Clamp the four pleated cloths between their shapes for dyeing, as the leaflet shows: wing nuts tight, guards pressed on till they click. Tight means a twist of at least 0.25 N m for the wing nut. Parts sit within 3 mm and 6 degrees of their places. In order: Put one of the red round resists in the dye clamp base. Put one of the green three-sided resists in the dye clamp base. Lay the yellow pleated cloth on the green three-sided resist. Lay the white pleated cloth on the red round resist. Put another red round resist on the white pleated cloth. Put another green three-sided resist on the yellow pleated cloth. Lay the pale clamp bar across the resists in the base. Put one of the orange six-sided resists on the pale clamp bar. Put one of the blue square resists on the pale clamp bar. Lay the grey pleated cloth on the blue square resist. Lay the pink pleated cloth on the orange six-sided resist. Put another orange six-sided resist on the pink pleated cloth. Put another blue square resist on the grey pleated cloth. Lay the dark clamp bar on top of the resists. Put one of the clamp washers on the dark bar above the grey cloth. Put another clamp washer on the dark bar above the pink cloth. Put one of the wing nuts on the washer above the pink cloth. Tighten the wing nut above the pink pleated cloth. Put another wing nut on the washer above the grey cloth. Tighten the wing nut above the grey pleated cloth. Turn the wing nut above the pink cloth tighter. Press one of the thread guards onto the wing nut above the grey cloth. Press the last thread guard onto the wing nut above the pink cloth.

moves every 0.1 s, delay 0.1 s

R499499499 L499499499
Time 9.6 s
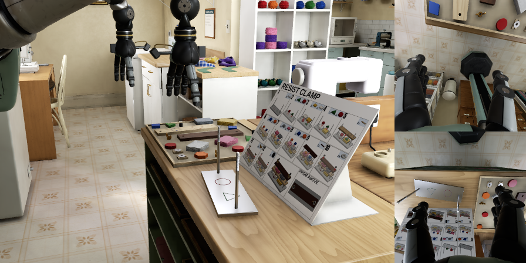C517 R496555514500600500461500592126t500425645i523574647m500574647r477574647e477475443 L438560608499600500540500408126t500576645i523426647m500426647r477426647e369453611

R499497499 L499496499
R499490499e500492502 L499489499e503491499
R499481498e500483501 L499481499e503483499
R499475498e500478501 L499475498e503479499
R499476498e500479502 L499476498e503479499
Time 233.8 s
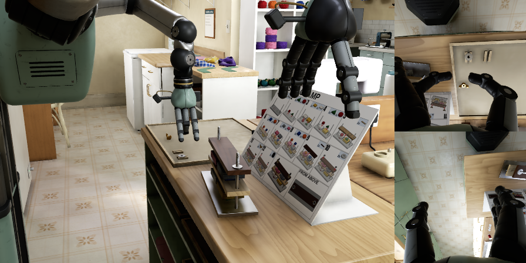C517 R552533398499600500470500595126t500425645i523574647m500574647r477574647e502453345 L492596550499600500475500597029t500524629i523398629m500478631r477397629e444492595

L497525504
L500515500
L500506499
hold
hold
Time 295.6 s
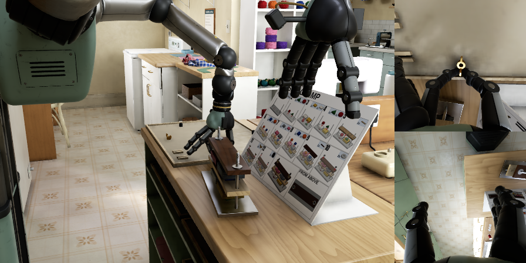C517 R552533398499600500470500595126t500425645i523574647m500574647r477574647e502454345 L521613554492600499598508519000t500511645i523398629m500493646r477400632e472496580

Lt500492496i500506505m500513494r500506504
Li500506505r500507506
Lt500493497i500506505r500507505
Li500506505r500507504
Li500507505r500507504
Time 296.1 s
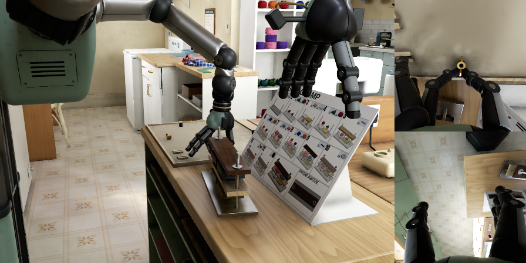C517 R552533398499600500470500595126t500425645i523574647m500574647r477574647e502454345 L521613554492600499598508519000t500510644i523405635m500494646r477409638e472496580

Li500507504r500507504
Li500507504r500507504
Li500507504r500507504
Li500507504r500506503
Li500507504r500505502
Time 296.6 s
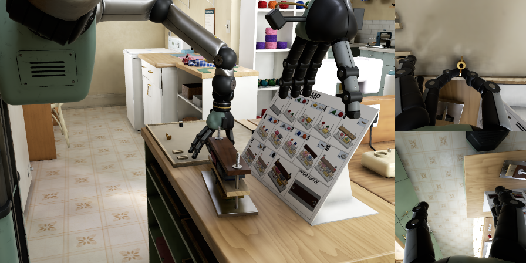C517 R552533398499600500470500595126t500425645i523574647m500574647r477574647e502454345 L521613554492600499598508519000t500510644i523416642m500494646r477419644e472496580

L500499500i500506503
hold
hold
hold
L498491500
L498481499
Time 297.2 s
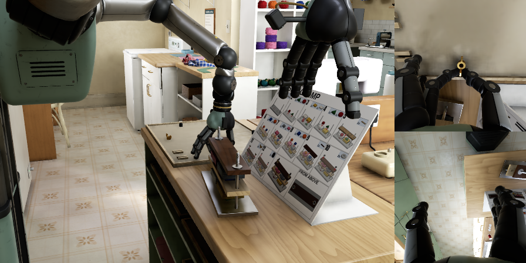C517 R552533398499600500470500595126t500425645i523574647m500574647r477574647e502454345 L521612554492600499598508519000t500510644i523421645m500494646r477422645e471495580

L498466496500503500500
L497453491500508500500
L496446480500517500500
L494446470500527500500
L493451462500534500500e507465485
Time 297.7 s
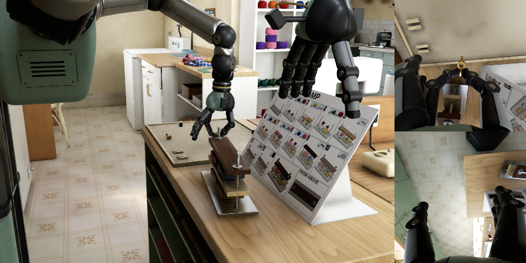C517 R552533398499600500470500595126t500425645i523574647m500574647r477574647e502454345 L520590548493600501600507501000t500510644i523421645m500494646r477422645e469481580

L492457458500538501500
L491461456500539501500
L491465458500538501500
L492473464500534500500
L494483471500527500500
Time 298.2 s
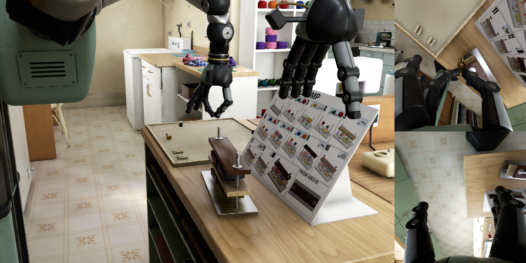C517 R552533398499600500470500595126t500425645i523574647m500574647r477574647e502454345 L516569526495600505577508436000t500510644i523421645m500494646r477422645e473465570

L496497483500516501500
L498506493499507501500
L498506499
L499502501
hold
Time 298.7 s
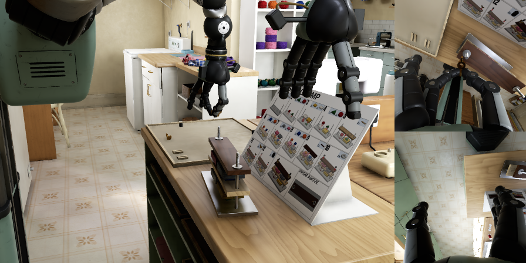C517 R552534398499600500470500595126t500425645i523574647m500574647r477574647e502454345 L515568519495600506562508422000t500510644i523421645m500494646r477422645e476465567

hold
L502505496
L505511492
L504512494
L501509498e506504495
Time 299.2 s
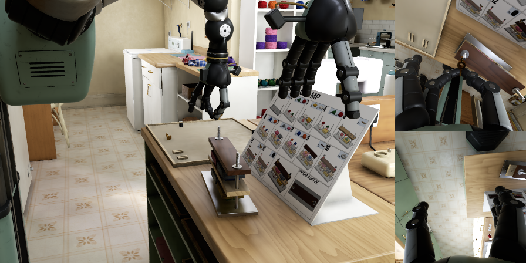C517 R552533398499600500470500595126t500425645i523574647m500574647r477574647e502454345 L517571517495600506562508422000t500510644i523421645m500494646r477422645e479467565

L499507501e503501497
L498505502500500499500e502502499
L498503501
L498502500
L499503500
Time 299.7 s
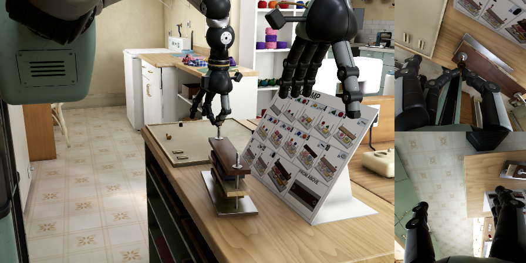C517 R552533398499600500470500595126t500425645i523574647m500574647r477574647e502454345 L517575517496600506562507422000t500510644i523421645m500494646r477422645e480468564

L499503501
hold
L498500501
hold
L499500500
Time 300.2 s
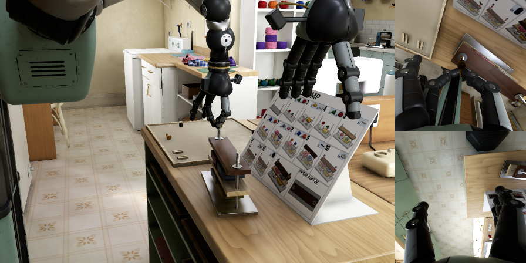C517 R552533398499600500470500595126t500425645i523574647m500574647r477574647e502454345 L517576517495600506562507422000t500510644i523421645m500494646r477422645e480469565

hold
hold
L498503501
L498507502
L499509502
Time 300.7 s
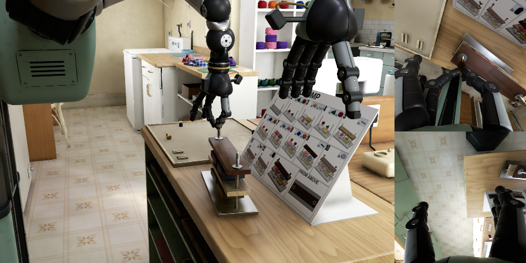C517 R552533398499600500470500595126t500425645i523574647m500574647r477574647e502454345 L517577517495600506562507422000t500510644i523421645m500494646r477422645e480470565

L499509501
L498508501
L498507501
L499505501
hold
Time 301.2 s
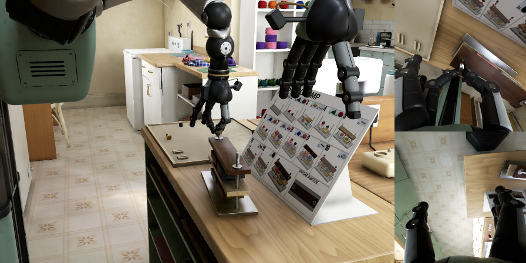C517 R552533398499600500470500595126t500425645i523574647m500574647r477574647e502454345 L517582517495600506562507422000t500510644i523421645m500494646r477422645e481473564

L499500500
L499499501
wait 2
Lt500496499m500506498
Lt500499500m500501500
Lt500501500m500499500
hold
Lt500501499m500499499
Lt500501499
Lt500505500i500498499m500495500r500498499
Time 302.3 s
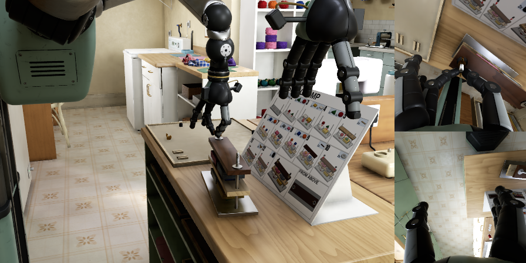C517 R552533398499600500470500595126t500425645i523574647m500574647r477574647e502454345 L517582517496600506562507422003t500512644i523421645m500492646r477422645e481473564

Lt500511500i500488493m500490500r500488494
Lt500514501i500484491m500487501r500483491
Lt500514500i500484490m500486500r500486492
Lt500512500i500487490m500487500r500488491
Lt500512500i500491493m500487500r500492494
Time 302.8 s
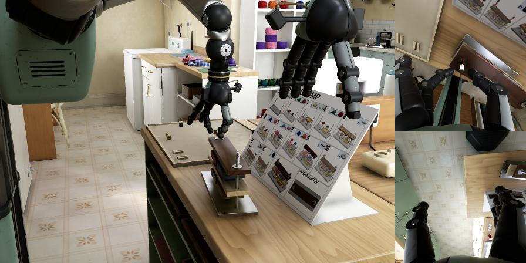C517 R552533398499600500470500595126t500425645i523574647m500574647r477574647e502454345 L517582517496600506562507422033t500527645i523404635m500476646r477406636e481473564

Lt500512500m500488500r500492493
Lt500508500i500496497
hold
hold
hold
hold
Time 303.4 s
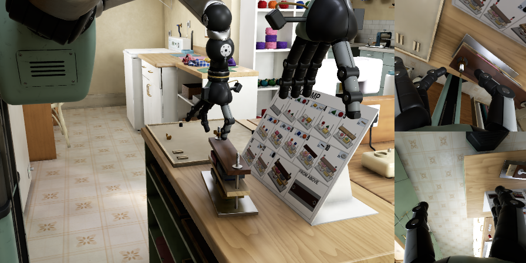C517 R552533398499600500470500595126t500425645i523574647m500574647r477574647e502454345 L517582517496600506562507422055t500537645i523398629m500465646r477398629e481473564

L496500507497500498500
L493500514495500496500
L486499514496500497500
L481499509
L482500510
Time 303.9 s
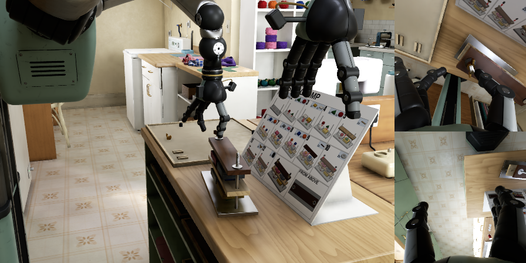C517 R552533398499600500470500595126t500425645i523574647m500574647r477574647e502454345 L512582522499600501562501421055t500538645i523398629m500465646r477398629e474474573

L487500513
L493500518t500498500
L499500520500500500500
L506500519t500495500
L514500515
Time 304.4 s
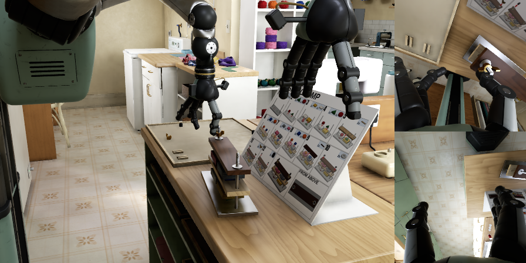C517 R552533398499600500470500595126t500425645i523574647m500574647r477574647e502454345 L510582530499600500561501421057t500539645i523398629m500465646r477398629e468474579

L519500507t500496500
L520500499e513498488
L517499490
L511499484t500502500
L503499481t500503500
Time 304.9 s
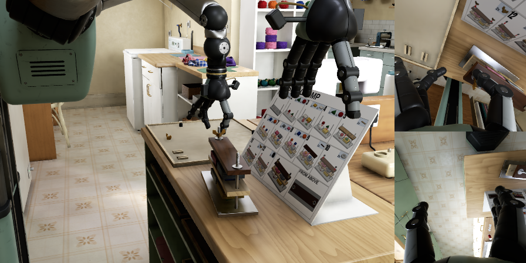C517 R552534398499600500470500595126t500425645i523574647m500574647r477574647e502454345 L519583528499600501562501421051t500533645i523398629m500465646r477398629e473474574

L495499481t500504500
L488500485t500505500
L483500490t500505500
L479500497t500505500
L479499505
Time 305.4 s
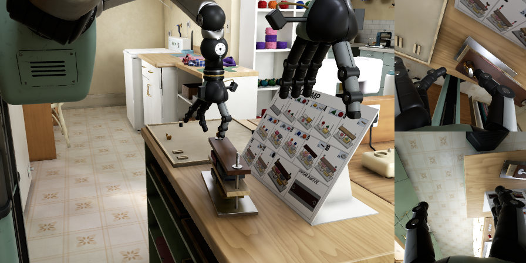C517 R552534398499600500470500595126t500425645i523574647m500574647r477574647e502454345 L513583521500600501562501422057t500539645i523398629m500465646r477398629e474474573

L483499512
L489500517t500498500
L497500520
L504500520t500495500
L512500517t500494500
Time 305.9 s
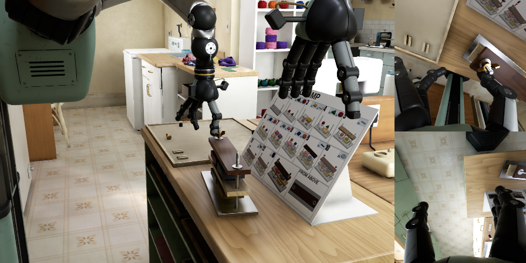C517 R552533398499600500470500595126t500425645i523574647m500574647r477574647e502454345 L510583530499600500561501421058t500540645i523398629m500465646r477398629e468474578

L519500512t500494500
L521500502t500496500e511498490
L519500494
L514499487
L507499482t500502501
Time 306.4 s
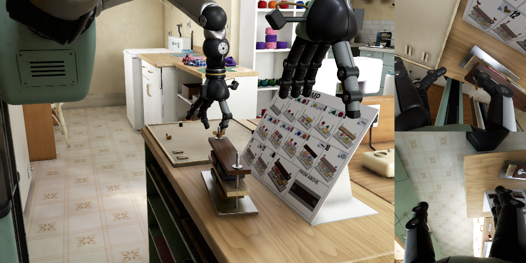C517 R552534398499600500470500595126t500425645i523574647m500574647r477574647e502454345 L518583529499600500562501421051t500533645i523398629m500465646r477398629e473474574

L498499481t500504501
L491499482t500505501
L484500487t500505500
L480500494t500505500
L480500502t500504500
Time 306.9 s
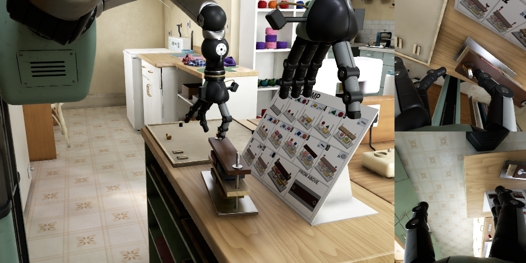C517 R552534398499600500470500595126t500425645i523574647m500574647r477574647e502454345 L514583522499600501562501422056t500538645i523398629m500465646r477398629e475474573

L481499509
L486500515
L493500519t500497499
L501500520t500495499
L509500519t500494499
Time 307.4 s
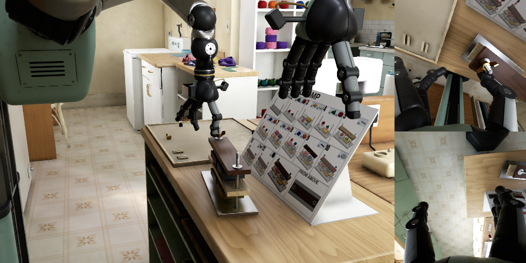C517 R552533398499600500470500595126t500425645i523574647m500574647r477574647e502454345 L509583528499600500561501421060t500542645i523398629m500465646r477398629e469475578

L517500513t500494499e503498497
L521500506t500496500
L520500497
L516499489
L509499483t500502501
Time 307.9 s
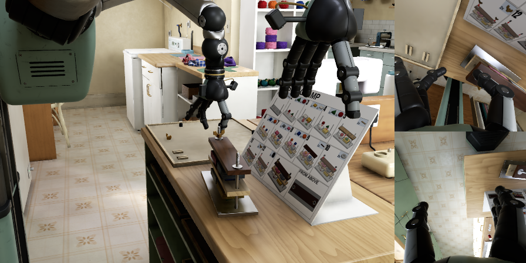C517 R552534398499600500470500595126t500425645i523574647m500574647r477574647e502454345 L518583530499600500562501421051t500533644i523398629m500465646r477398629e472474575

L502499481t500504501
L494499482t500505501
L488500485t500505501
L490500491t500505500
Lt500504500
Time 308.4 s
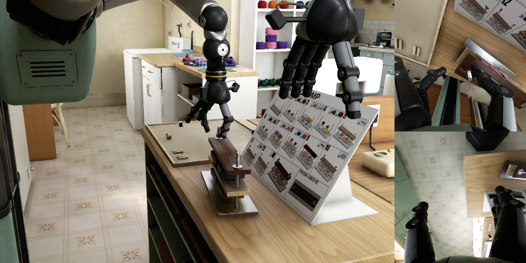C517 R552533398499600500470500595126t500425645i523574647m500574647r477574647e502454345 L516583521499600501562501422056t500538645i523398629m500465646r477398629e476475572

L497499500
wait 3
Lt500499500
Lt500498500
L498499501
Lt500497500
hold
hold
L490500501t500496499
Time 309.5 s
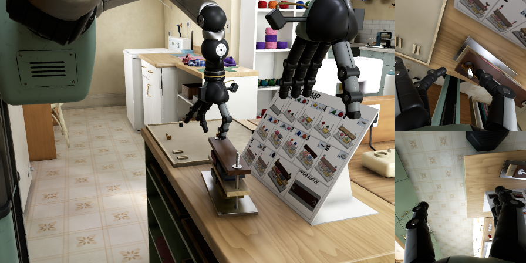C517 R552534398499600500470500595126t500425645i523574647m500574647r477574647e502454345 L516583522499600501562501422057t500540645i523398629m500465646r477398629e476475572

L483500502
L481499507
L484499512t500496500
L490500517
L496500519e490499508
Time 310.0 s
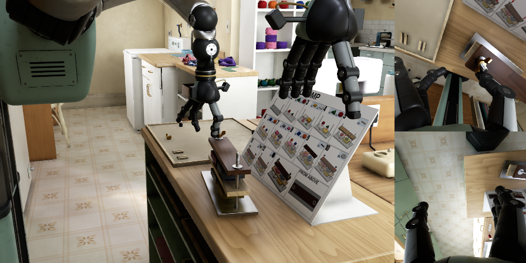C517 R552533398499600500470500595126t500425645i523574647m500574647r477574647e502454345 L509583526499600500562501421057t500539645i523398629m500465646r477398629e470475577

L504500518t500495500e494497504
L511500516
L516500510
L519500502
L518499494
